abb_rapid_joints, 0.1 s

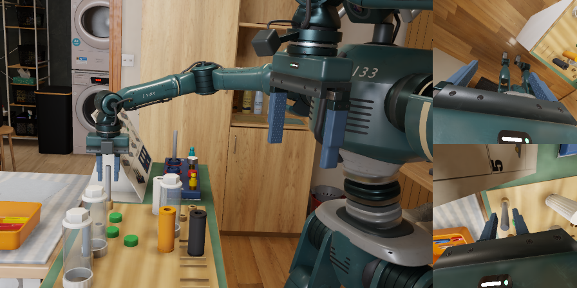R joints 74 67 -86 77 -94 78 -64, 473 -480 104, 0 0 -100, -96 28 0, 32. L joints 139 50 -115 117 123 -90 59, 362 207 374, 0 0 -100, 0 -100 0, 110. Torso joints 479. Base. Camera 713 658 515, -43 -87 -25, -90 43 7
T_ROB_R: MoveAbsJ [73.8,67.5,-86.1,76.7,-93.7,78.0,-64.4], vmax, fine, tool0;
T_ROB_R: g_MoveTo 32.4;
T_ROB_L: MoveAbsJ [139.3,50.4,-115.2,116.5,122.9,-90.4,59.4], vmax, fine, tool0;
T_ROB_L: g_MoveTo 110.0;
Set_torso [479.2];
Set_base [0.0,0.0,0.0];

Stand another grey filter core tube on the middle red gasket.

T_ROB_R: g_MoveTo 8.4;
